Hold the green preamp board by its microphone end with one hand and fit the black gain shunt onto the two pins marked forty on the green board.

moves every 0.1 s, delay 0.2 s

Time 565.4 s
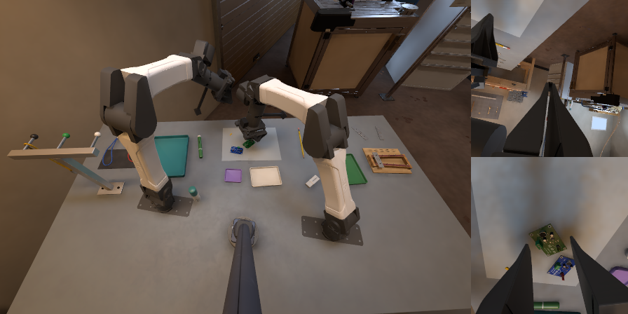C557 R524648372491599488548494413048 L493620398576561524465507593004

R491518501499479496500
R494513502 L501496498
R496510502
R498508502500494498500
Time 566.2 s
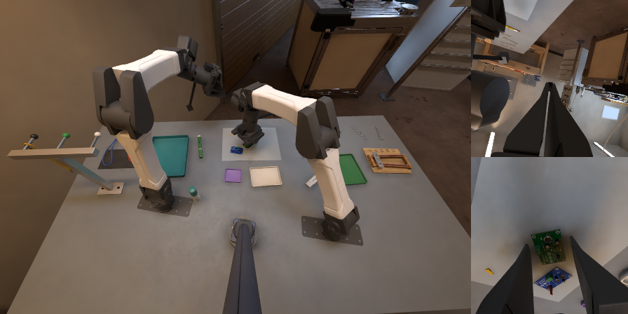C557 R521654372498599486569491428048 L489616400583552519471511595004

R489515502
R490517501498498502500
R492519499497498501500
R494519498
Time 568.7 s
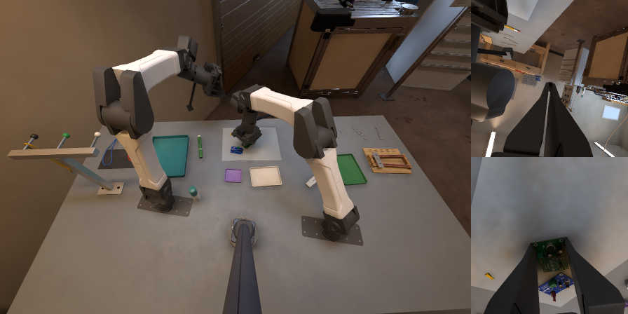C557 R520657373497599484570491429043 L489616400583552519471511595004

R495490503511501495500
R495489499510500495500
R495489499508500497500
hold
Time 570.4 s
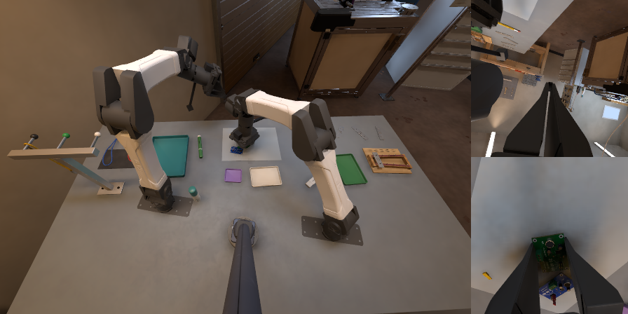C557 R519657373503600492569492428034 L489616400583552519471511595004

R501506499499500499490
R501506499499500499490
R501506499499500499490
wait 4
R498486496497505503500
R496468493495512509500 L501502501
R491463493492522518500
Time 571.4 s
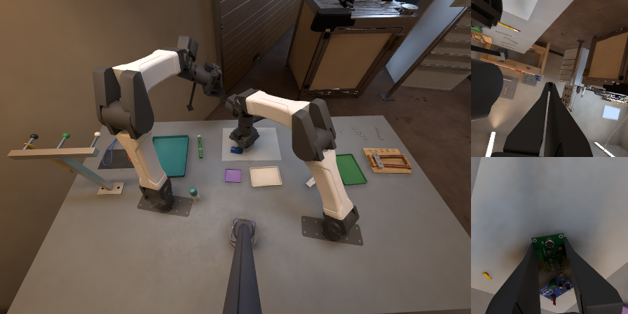C557 R519657373504600492569492428034 L489616400583552519471511595004

R488466494489531527500
R491471496485537532500 L502502501499501499500
R492473498483539534500 L504501499
R491473498482538534500 L513500491499503498500
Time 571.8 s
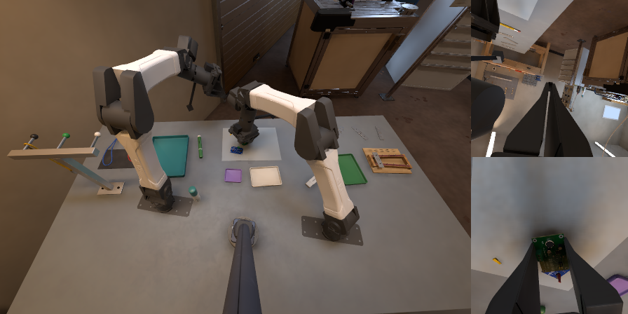C557 R517651371485598485554495416034 L489616400583552519472511595004

R489472498481536534500 L525499482499505497500
R488469498481532533500 L536503471498508497500
R490467500483528531500 L545506462497510497500
R495468502487523526500 L547505457497512497500
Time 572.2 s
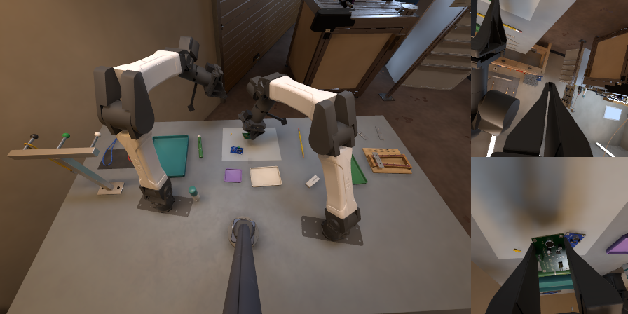C557 R519647371453586480523490403034 L493617397584552515475513596004

R499471503491518520500 L544502457498511497500
R498476502 L539502459498511497500
R496481501498507510500 L534502461498510497500
L528502466498508498500
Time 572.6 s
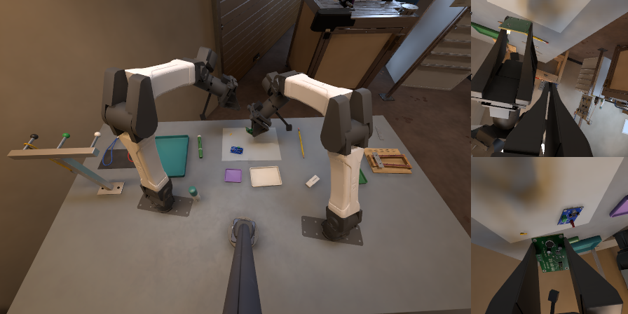C557 R520642372435574482507481402034 L507622383585552501487519597004

L521501471499507498500
L514498479
R498488500501501504500
hold
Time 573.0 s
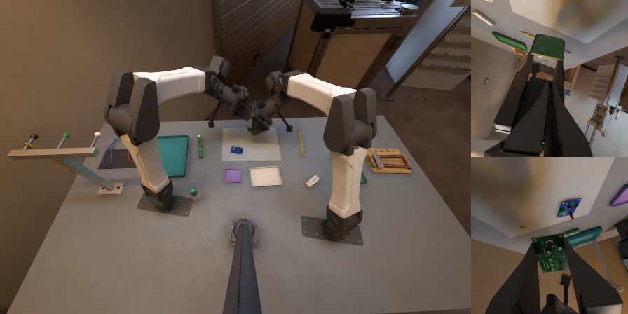C557 R519641372432571482505480402034 L514625374585552492495522597004

hold
hold
hold
R494489501500501505500 L498498494498500500500
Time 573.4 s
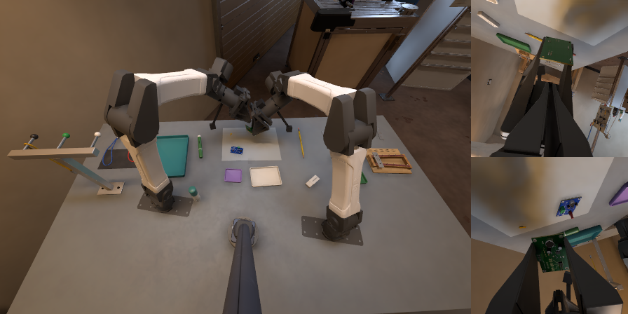C557 R519641372432571482505480402034 L514625373585552492496522597004

R490488500499502508500 L495502490495500502500
R487486500498502510500 L494503487494500503500
R486485500498502511500 L493504485493500504500
R487486500498502510500 L494503486493500503500
R490487500 L494502488494500503500
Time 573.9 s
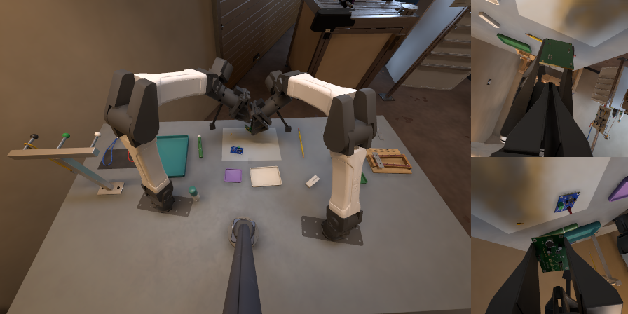C557 R517639372428567481506479402034 L514625372584553490496524597004

hold
R495491500500501505500
hold
hold
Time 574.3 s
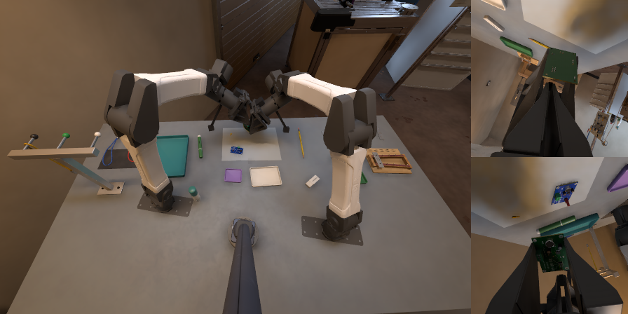C557 R515638372426564481506478403034 L513626370583554489495527596004

hold
R497493500500501503500
hold
R498493500
L499499496
R499494500502499503500 L498500498499499501500
R499494501504498503500 L497501500500498502500
R499495501504497503500 L497501501501498502500
hold
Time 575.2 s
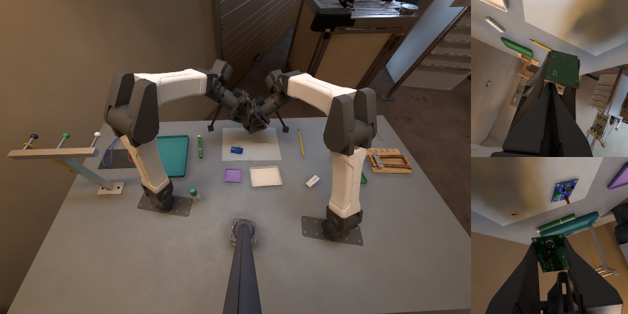C557 R515638372425563481506478403034 L513626370583554488495528596004

R499494501
hold
hold
L496502498499498503500
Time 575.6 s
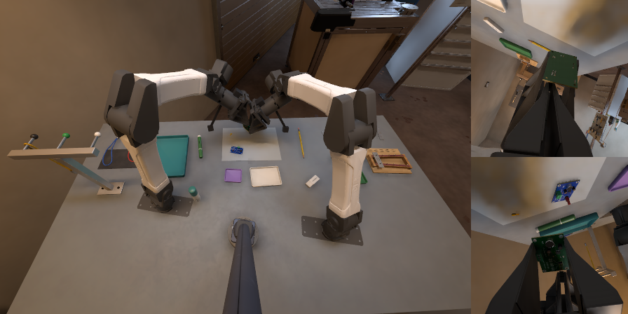C557 R515638372425563481508480402034 L512627370583555489494527596004

L494504497499498504500
L493505497498498505500
L492505496498498505500
L493505496498498505500
hold
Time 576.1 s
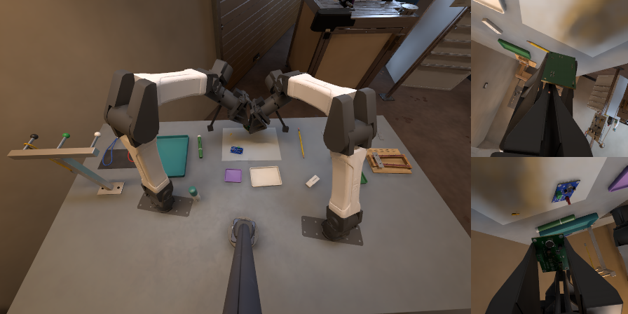C557 R515638372425563481508480402034 L512627370582556490493527596004

hold
L494503495497499503500
R499494500 L495501493496499502500
L496501491496500502500
R499493500 L497500490495500501500
hold
hold
hold
L497500491496501501500
L497499491
L498499491496501500500
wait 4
R502494502502500502500 L493507492495499504500
R504494505502501501500 L488515493494498508500
R506491507503502501500 L481522491492496511500
R508489509 L476528487489495515500
R510487510504503501500 L473532484487495517500
R511486511 L471534482486495518500
L471534482
L471533482
hold
hold
R513484513505504501500 L467536481485494519500
R515483515 L463539479484494522500
R516482516506505501500 L460541477483493523500
R517481516 L458543475482493525500
R517480517 L456545474481493526500
L455545474481492526500
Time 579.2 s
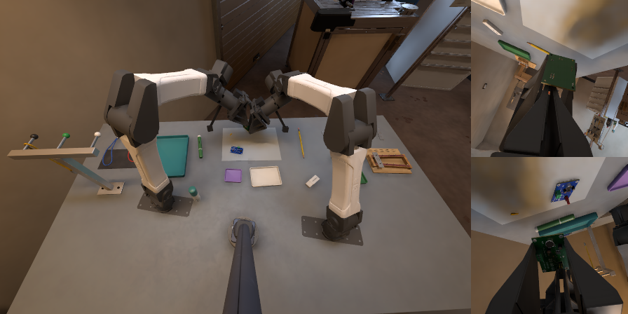C557 R515638372425563481508480402034 L511628370581558490492528596004

R518480517 L455546473
hold
hold
L454546473480493527500
R519480518507506501500 L454547472
R520478519 L451550469478492529500
R521477520 L447552467477492531500
R522477521 L445553466476492532500
R522476521508507501500 L444554465476491533500
L443554464
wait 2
R517483515504507500500 L459541475482494524500
R512488510500507499500 L474529484488495516500
R510491507496509498500 L480523488491496512500
R509493505494510497500 L483520490492497510500
R509493505494511497500 L483520491
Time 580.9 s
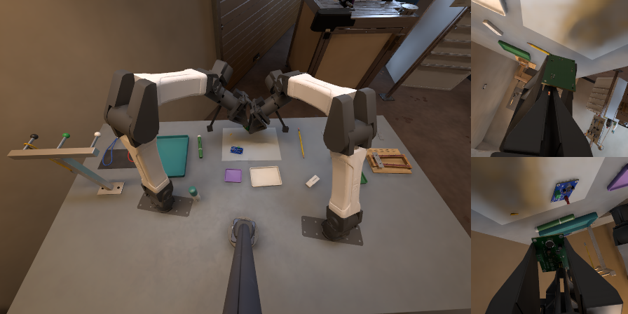C557 R515638372425563481506479402034 L511628370581558490492528596004

R509493506495510497500 L482521490
R511491509498509498500 L476527487489496514500
R514488513501508499500 L470534483487494518500
R516486516503507499500 L463540479484493522500
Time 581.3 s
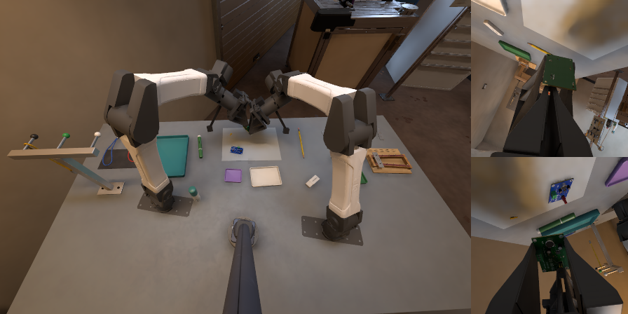C557 R515638371425564481500471404034 L511628370581557489492528596004

R518483518505507500500 L457544475482493525500
R519482518506507500500 L456544474481493525500
R519482519 L456545473481493526500
L456545473
